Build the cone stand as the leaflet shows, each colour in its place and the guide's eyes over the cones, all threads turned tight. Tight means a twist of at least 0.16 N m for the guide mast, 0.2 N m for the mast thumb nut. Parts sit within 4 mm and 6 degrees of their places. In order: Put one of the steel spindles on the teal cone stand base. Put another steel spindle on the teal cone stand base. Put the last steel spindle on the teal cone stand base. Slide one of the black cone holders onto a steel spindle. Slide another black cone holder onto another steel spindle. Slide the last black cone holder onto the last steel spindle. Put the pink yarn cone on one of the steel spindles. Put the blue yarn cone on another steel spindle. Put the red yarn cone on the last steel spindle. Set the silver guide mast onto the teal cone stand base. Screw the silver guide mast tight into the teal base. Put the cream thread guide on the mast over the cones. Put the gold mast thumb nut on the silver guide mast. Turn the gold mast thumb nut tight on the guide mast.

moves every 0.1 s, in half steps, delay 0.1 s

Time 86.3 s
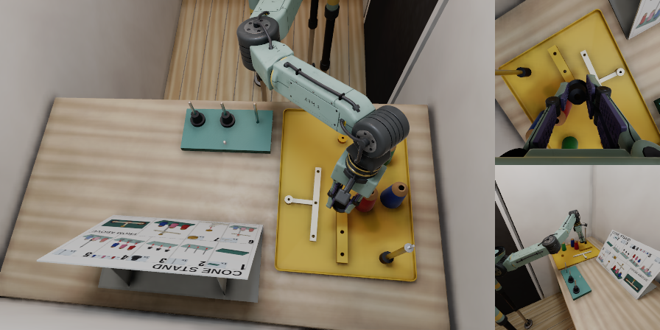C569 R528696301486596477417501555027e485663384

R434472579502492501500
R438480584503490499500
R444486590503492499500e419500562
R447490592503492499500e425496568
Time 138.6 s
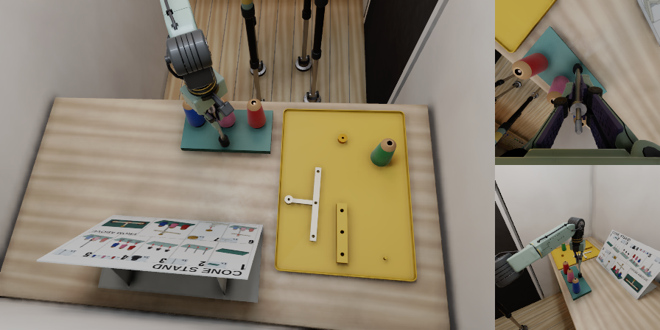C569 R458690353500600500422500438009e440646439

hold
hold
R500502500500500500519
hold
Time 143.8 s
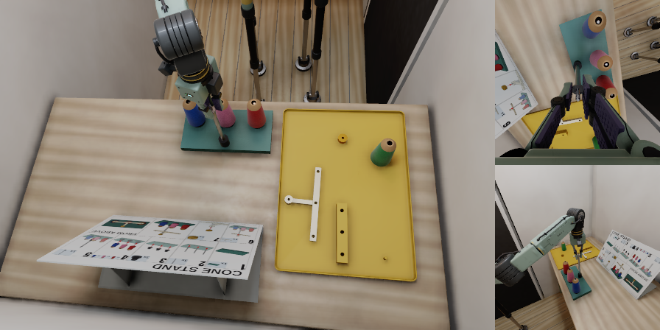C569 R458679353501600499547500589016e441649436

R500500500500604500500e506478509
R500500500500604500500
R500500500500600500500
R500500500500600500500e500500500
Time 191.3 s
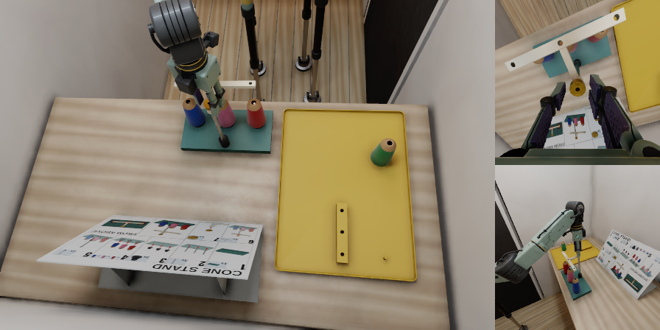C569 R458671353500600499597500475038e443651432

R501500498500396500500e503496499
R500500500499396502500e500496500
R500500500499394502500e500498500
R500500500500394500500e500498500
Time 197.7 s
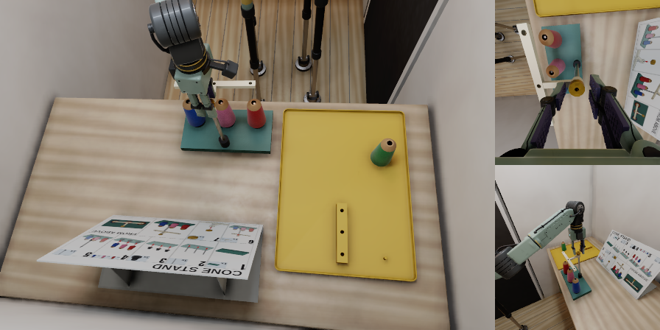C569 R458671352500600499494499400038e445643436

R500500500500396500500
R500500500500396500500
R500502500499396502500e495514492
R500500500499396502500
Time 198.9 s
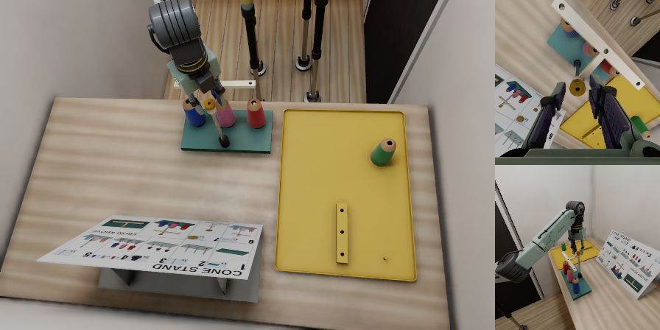C569 R458671353501600500574500567038e443650432

R500500500500394500500e502500501
R500500500499396502500e502498501
R500500500499394502500e499498502
R500500500500394500500e500500500
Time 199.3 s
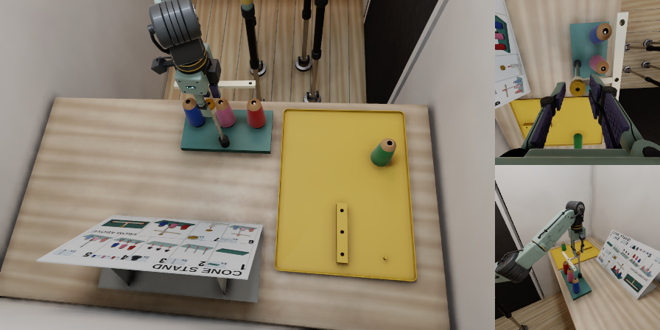C569 R458671353500600500504500600038e443650432

R500500500500396500500e500500500
R500500500500396500500e500500500
R500500500500396500500e500498500
R500500500500420500462
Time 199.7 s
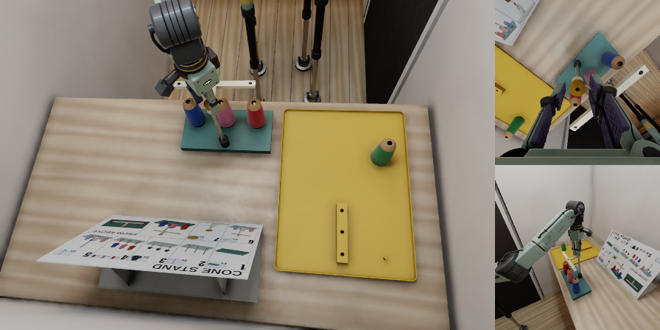C569 R458671353500600500424500565038e443650432

R500500500500462500500
hold
hold
hold
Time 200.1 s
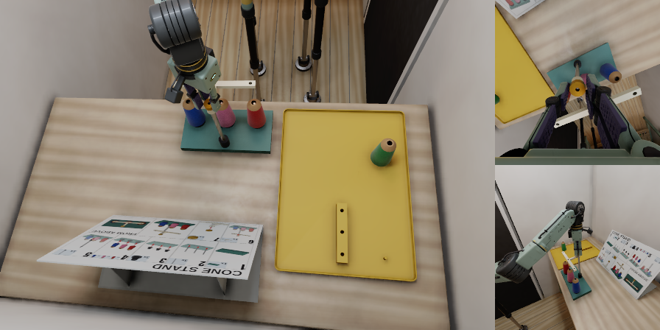C569 R458671353500600500414500552024e443651432

hold
hold
hold
R500500500500524500500e502492504
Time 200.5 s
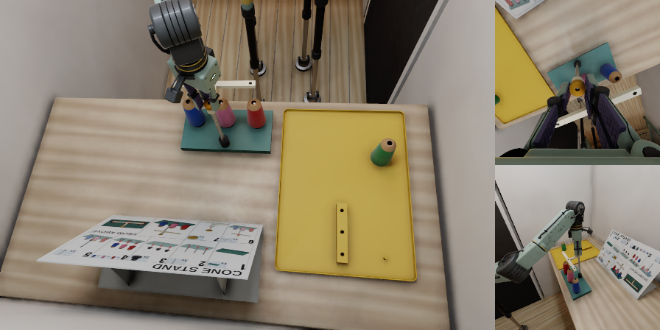C569 R458671353500600500414500552024e443651432

R500500500500566500500
R500500500500596500500e502488508
R500500500500604500500
R500500500500602500500e503486507
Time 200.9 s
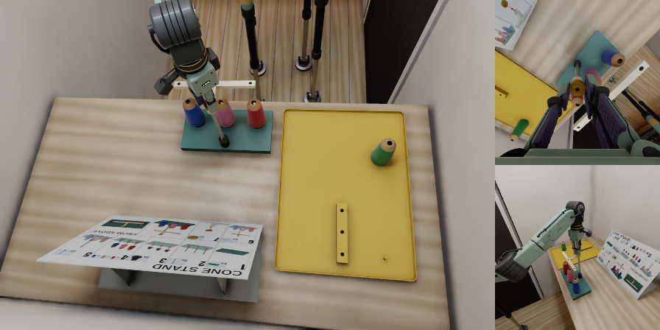C569 R458671353500600500452500588023e443649433

R501500498500602500500
R500500500500606500500e503482509
R500500500500604500500
R500500500500606500500e505482510
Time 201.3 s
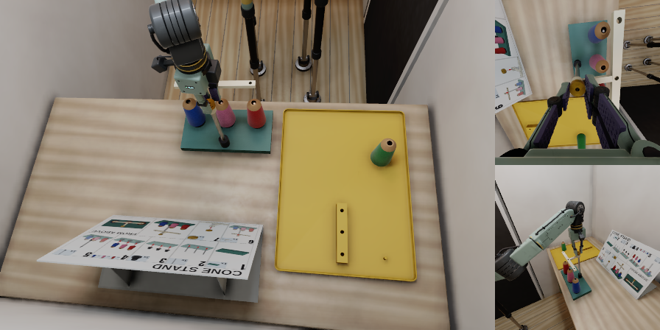C569 R458671353500600500529500596023e444646434

R500500500500604500500
R500500500500604500500e508482510
R500500500500606500500
R500500500500606500500e501498503
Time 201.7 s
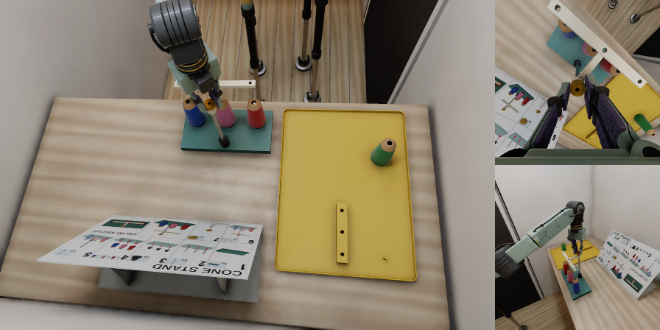C569 R458671353500600500593500538023e446641437

R501500498500604500500
R501500498500602500500
R500500500498606499500e497502501
R500500500498604499500
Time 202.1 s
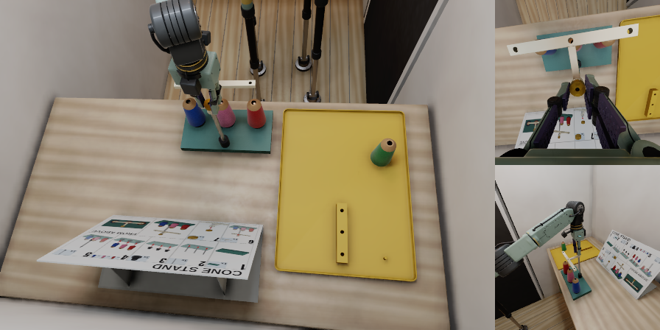C569 R458671353500600500595500470023e446641437

R498500499500604500500e500502500
R500500500500606500500
R500500500500606500500
R500500500500604500500e498504499
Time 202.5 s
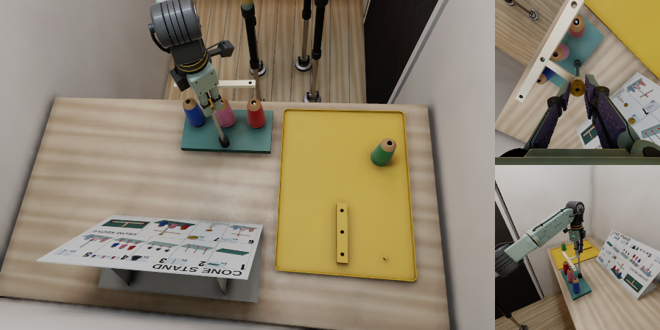C569 R458671353500600500545500411023e446641437

R500500500500602500500
R500500500500604500500
R500500500500606500500e498502499
R500500500500606500500
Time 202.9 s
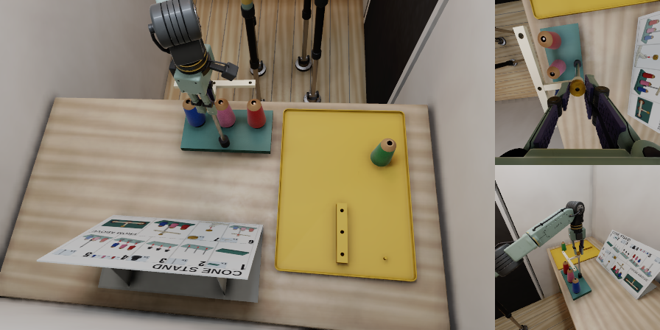C569 R458671353500600500460500408023e446641437

R500500500500606500500
R500500500500580500500
R500500500500538500500e506490506
hold
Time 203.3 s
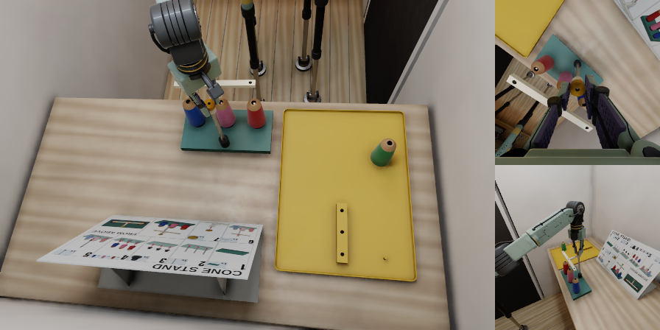C569 R458671353500600500418500443023e446640437

hold
hold
R500500500500500500515
hold
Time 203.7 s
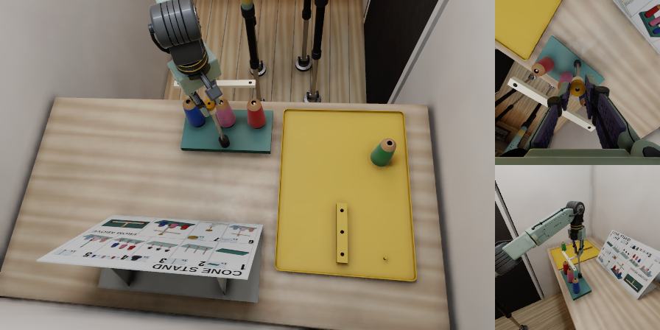C569 R458671353500600500417500445024e447639437

hold
hold
hold
hold
R500500500500476500500
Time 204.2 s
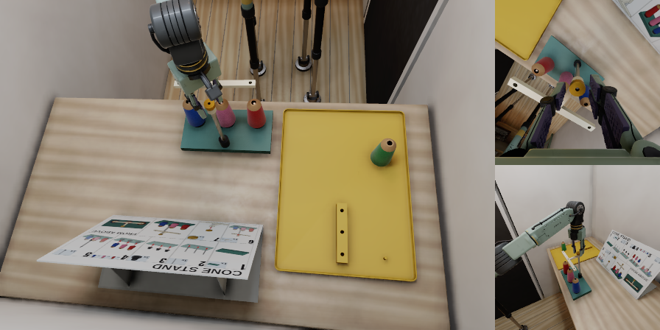C569 R458671353500600500416500445038e447639437

R500500500500434500500
R500500500500406500500e492516495
R500500500500396500500
R500500500500394500500e494516494
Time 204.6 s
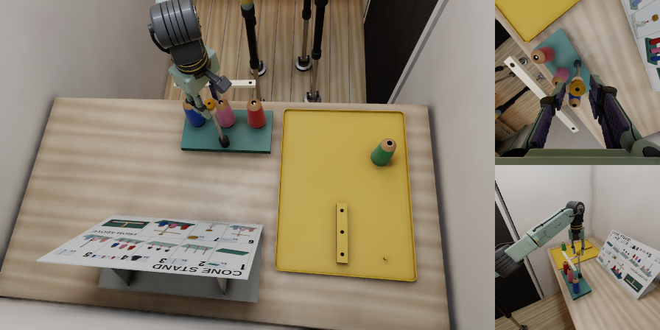C569 R458671353500600500455500411038e445642436

R500500500500396500500
R500500500500396500500
R500500500500396500500e495514492
R500500500500398500500
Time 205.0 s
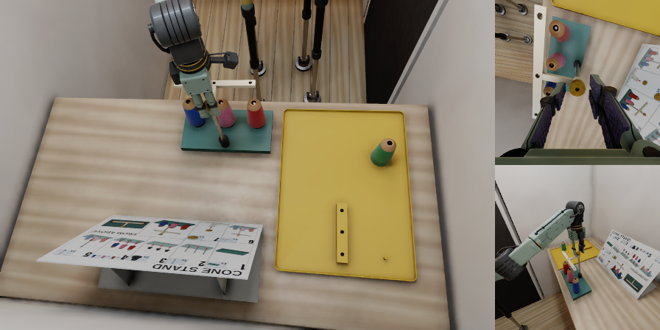C569 R458671353500600500533500405038e444646434

R500500500499396502500
R500502500500396500500e497512493
R500502500500394500500
R500498500500396500500
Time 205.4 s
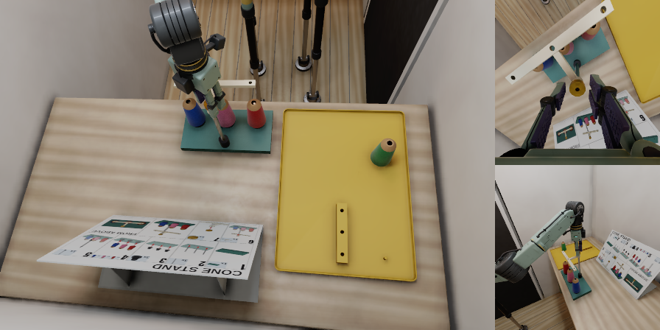C569 R458671353500600500590499456038e443649433

R501500498499396502500e500508493
R501502498499396502500e501498498
R500500500500394500500e502496501
R499498502500396500500e501498498
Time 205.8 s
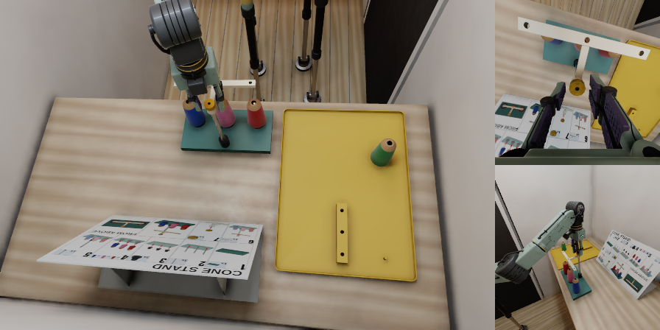C569 R458671352500600499594500534038e443650432

R500500500499396502500e500500500
R500500500499396502500e500500500
R500500500500396500500e501498498
R500500500500396500500e501498498
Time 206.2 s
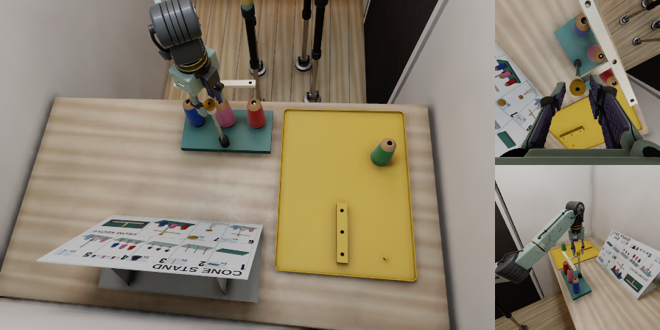C569 R458671353500600499542500591038e443650432

R500500500500396500500e500500500
R500500500500396500500e500500500
R500500500500396500500e500500500
R500500500499396502500e500500500
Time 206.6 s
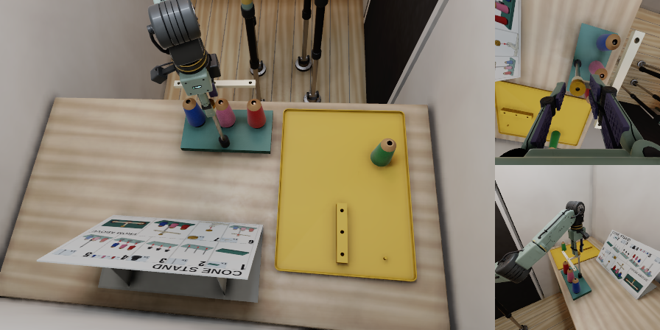C569 R458671353501600500465500594038e443650432

R500500500499394502500e500500500
R500500500500416500462
R500500500500460500500e500498500
hold
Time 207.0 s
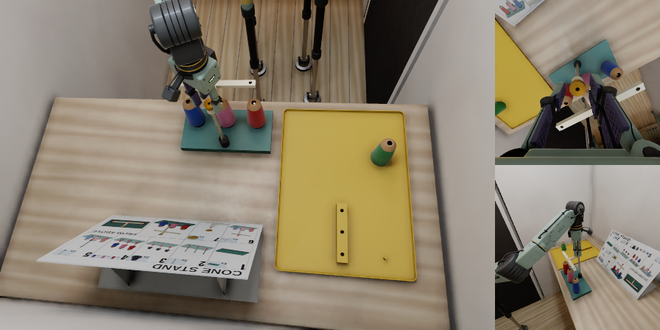C569 R458671353500600500417500555038e443651432

hold
hold
hold
hold
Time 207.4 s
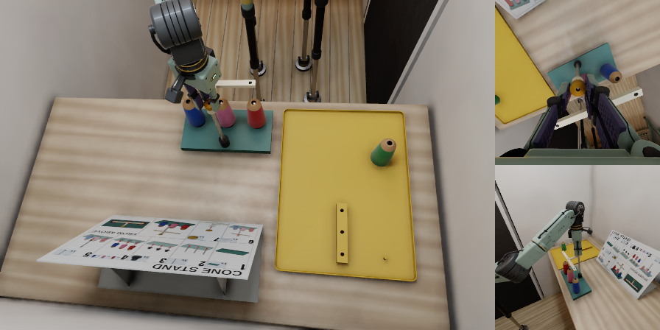C569 R458671352500600500414500552024e443650432

hold
R500500500500524500500
R500500500500566500500
R500500500500594500500e503486507
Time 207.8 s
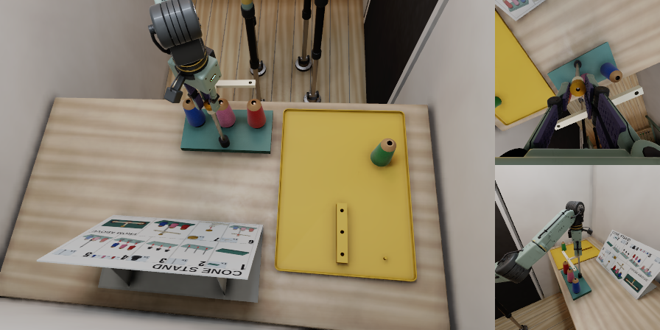C569 R458671352500600500418500558023e443650432

R500500500500604500500
R500500500500606500500e503484509
R500500500501604498500
R500500500500604500500e505482510
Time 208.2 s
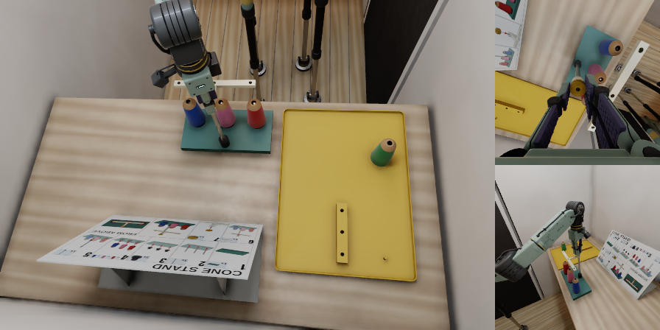C569 R458671352500600500480500598023e444647434

R500500500500604500500
R500500500500606500500e505482510
R500500500500604500500
R500500500500606500500e506482509
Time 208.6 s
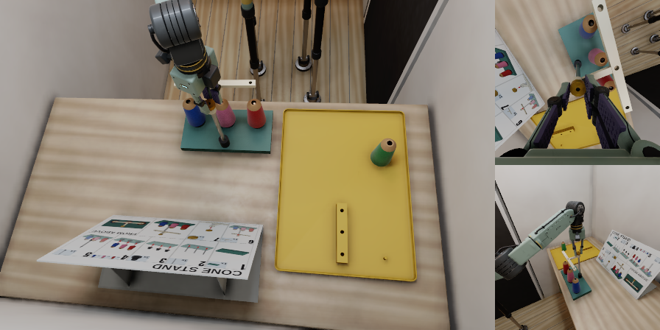C569 R458671352500600500563500577023e445643436

R500500500498604499500
R500500500498604499500e501498503
R501500498500606500500
R501500498501604498500
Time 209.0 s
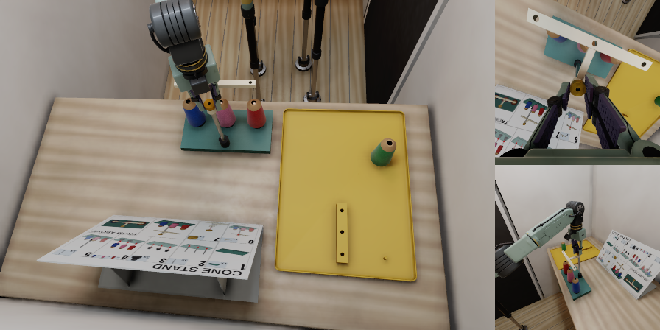C569 R458671353500600499598500519023e445641437

R501500498498604499500e497502501
R501500498498604499500
R501500498498604499500e497504498
R501500498500606500500
